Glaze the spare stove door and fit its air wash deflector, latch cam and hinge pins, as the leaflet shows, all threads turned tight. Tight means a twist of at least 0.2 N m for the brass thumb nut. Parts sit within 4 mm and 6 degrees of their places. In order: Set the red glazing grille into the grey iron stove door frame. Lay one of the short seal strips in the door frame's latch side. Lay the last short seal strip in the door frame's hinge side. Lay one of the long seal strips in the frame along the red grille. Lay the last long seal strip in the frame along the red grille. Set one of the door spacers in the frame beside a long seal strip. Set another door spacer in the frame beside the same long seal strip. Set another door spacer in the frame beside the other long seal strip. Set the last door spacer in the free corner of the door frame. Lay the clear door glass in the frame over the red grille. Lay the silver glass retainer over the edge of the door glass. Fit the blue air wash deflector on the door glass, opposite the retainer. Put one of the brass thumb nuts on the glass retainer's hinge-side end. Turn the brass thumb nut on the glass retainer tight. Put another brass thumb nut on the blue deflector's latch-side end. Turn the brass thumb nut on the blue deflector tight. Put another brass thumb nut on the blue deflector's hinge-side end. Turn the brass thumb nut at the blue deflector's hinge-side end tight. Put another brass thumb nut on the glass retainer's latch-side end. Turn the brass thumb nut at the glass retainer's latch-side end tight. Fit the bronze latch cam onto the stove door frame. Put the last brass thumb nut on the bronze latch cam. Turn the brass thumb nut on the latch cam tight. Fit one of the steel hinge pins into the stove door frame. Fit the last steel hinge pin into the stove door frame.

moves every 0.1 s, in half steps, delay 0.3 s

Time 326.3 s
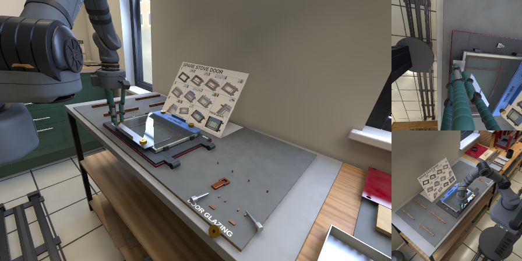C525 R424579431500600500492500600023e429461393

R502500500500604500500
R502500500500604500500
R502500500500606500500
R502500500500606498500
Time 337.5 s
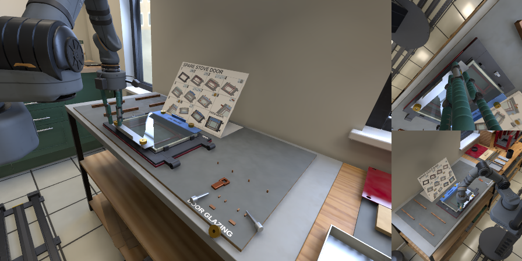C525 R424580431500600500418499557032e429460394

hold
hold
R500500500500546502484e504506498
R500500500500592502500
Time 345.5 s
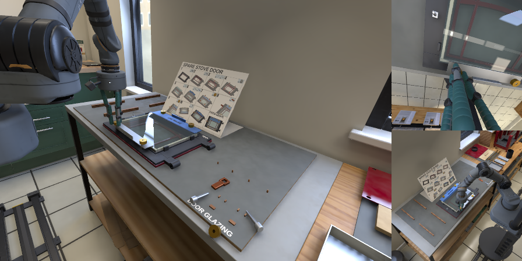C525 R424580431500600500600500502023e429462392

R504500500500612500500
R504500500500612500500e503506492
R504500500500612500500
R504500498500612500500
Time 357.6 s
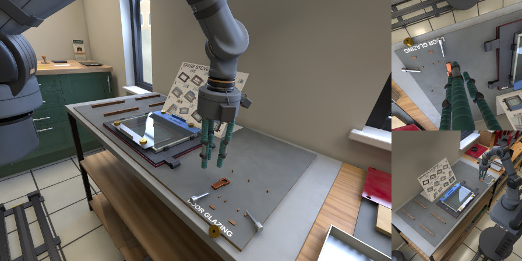C525 R519575359500600501406499534034e481462339

R500518502
R498510500
R500504500
hold
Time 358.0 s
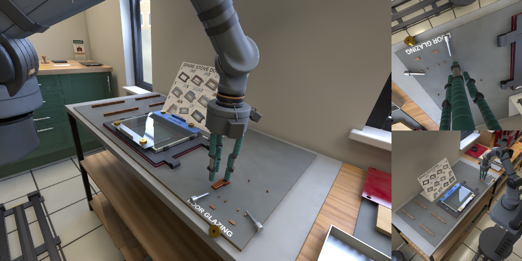C525 R522582357500600500407500537034e485466339

hold
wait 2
R500516500
R500532498
R502538498
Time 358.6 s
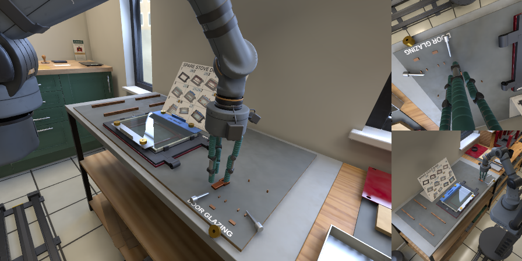C525 R522582357500600500407500537034e485467339

R502532500
R500518500
R500504500500500500500
hold
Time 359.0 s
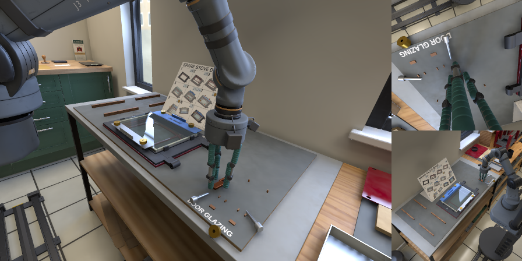C525 R522589357500600500407500537034e488471340

R500500500500500500466
hold
hold
hold
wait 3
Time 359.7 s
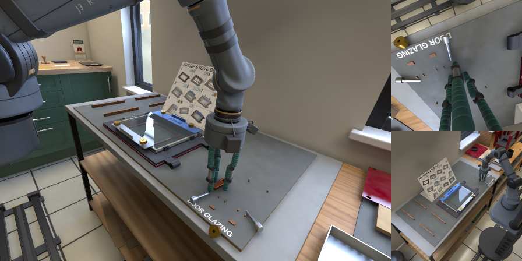C525 R522590357500600500407500537034e488471340

hold
hold
hold
hold
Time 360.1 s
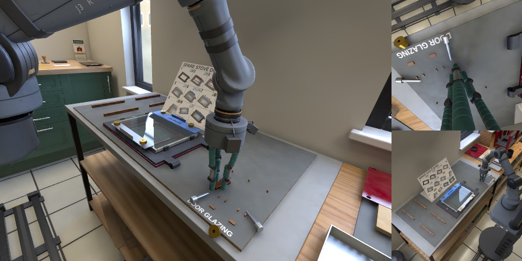C525 R522590357500600500407500537022e488471340

hold
R500482500500486500500
R500460502500470500500e483480490
R494438505500454500500e472470487
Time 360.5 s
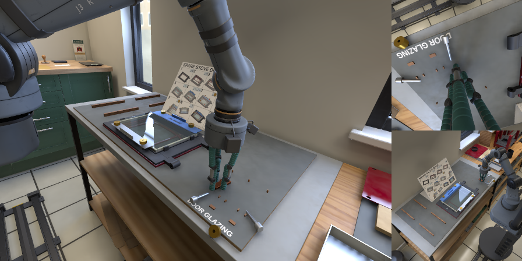C525 R522590357500600500407500537022e488471340

R489430511500442500500
R479438526498434500500
R466456542498434502500
R454476557498434502500
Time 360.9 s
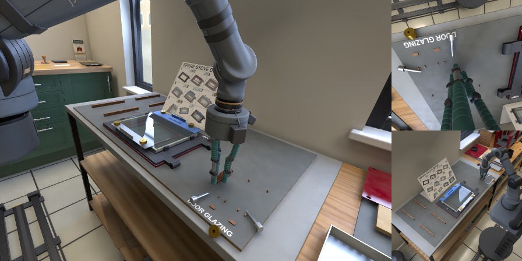C525 R522580358501600500401501512022e482465338

R445490568500432502500
R439496573500432500500
R438498577500432500500
R435500575500434502500
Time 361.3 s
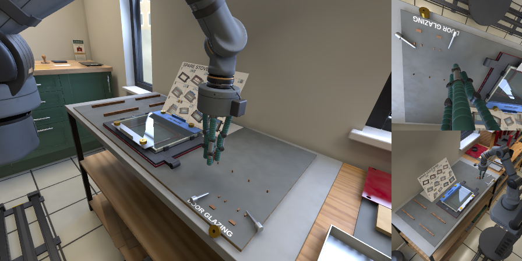C525 R513572367500600500407500463022e476460344

R438500577500434502500
R438500577500434502500
R436500577500434500500
R434500577502434500500
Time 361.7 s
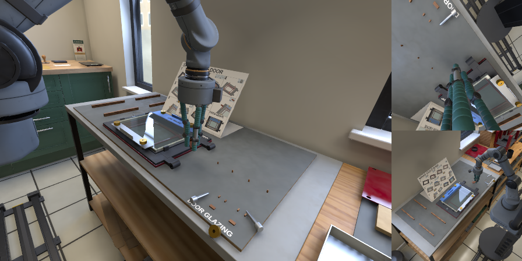C525 R500572383500600499438500422022e469458354

R437500573502436502500
R444500566500436502500
R452500559500436500500e473510533
R453498555500434500500
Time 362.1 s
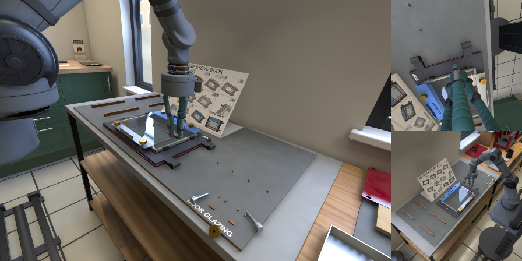C525 R486572400501600500483500401022e462458365

R453498553500432502500
R454500557500432502500
R454502557500434500500
R454500557502434500500
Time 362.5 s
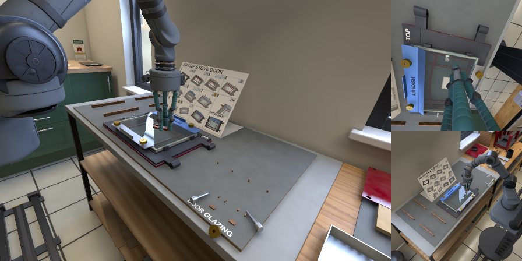C525 R475572412501600500531499405022e456459373

R452498557502432502500
R452498557500432502500
R452500557500432500500
R454502557502434500500
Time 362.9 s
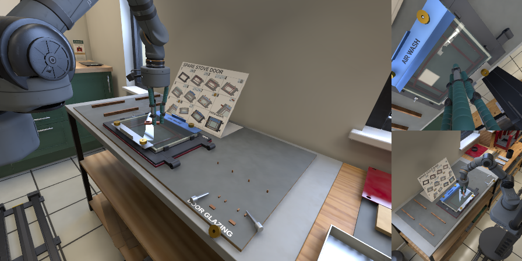C525 R465572424501600500573500432022e451461382

R452500557502434500500
R452500557500432500500
R452500559500432500500
R452500557500434500500
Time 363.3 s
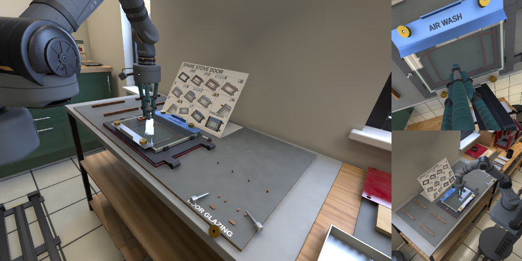C525 R454572436500600500597500476022e445464391

R452498557502432500500
R452500557502432500500
R452500557502432500500
R452500557500432498500
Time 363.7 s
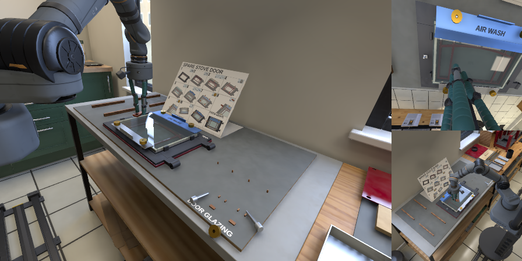C525 R444572449500600500596500527022e439467401

R452500557500432498500
R452500557500432500500
R454502557502434500500
R461510548502442500500
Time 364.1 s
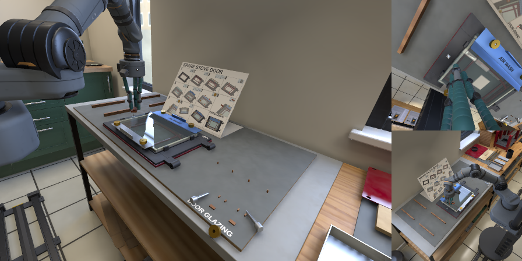C525 R433572461500600500571500570022e431471411

R470518537502452500500
R482522524502472500500e490532519
R491522511e497524506
R498516502e500512502
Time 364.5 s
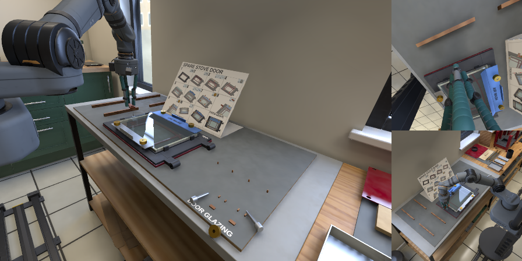C525 R424573472500600500532500595022e425477419

R500510500e500504504
hold
hold
hold
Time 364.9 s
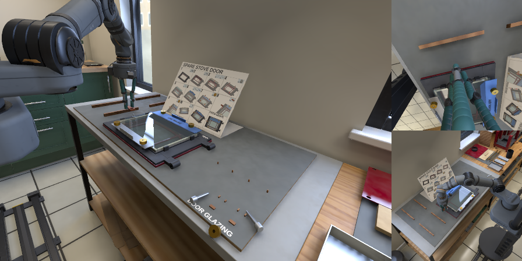C525 R422577474500600501525499597022e425480420

hold
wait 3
R502500498
R504502496500498502500
R505504493
